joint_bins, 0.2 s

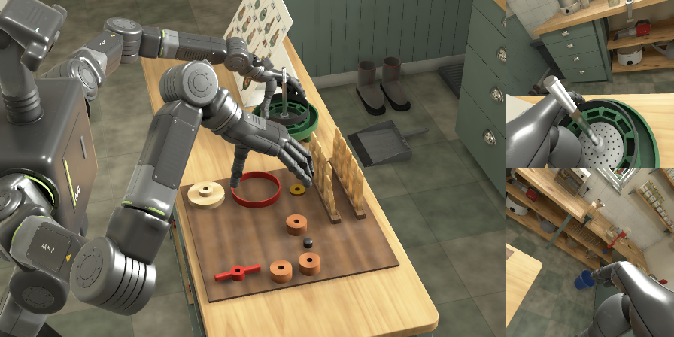R joints 111 45 -64 101 -102 104 -134, 457 -203 514, 7 -6 -100, 99 9 7, 96, tips 15 -12 123, 21 106 124, 4 106 125, -13 107 122, -28 104 102. L joints 29 78 -44 70 72 -34 47, 469 641 87, 21 -22 -95, -71 -71 1, 96, tips 16 23 117, 21 -120 116, 4 -120 118, -13 -115 118, -28 -108 100. Torso joints 384. Base. Camera 502 -1255 1357, -5 79 -62, 100 4 -4

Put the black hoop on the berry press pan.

128 128 128 128 128 128 128 255 128 128 128 128 128 128 128 128 128 128 128 128 128 128 128 128 128 128 127 129 129 127 255 128 128 128 128 128 128 128 128 128 128 128 128 128 128 128 128 128 128 128
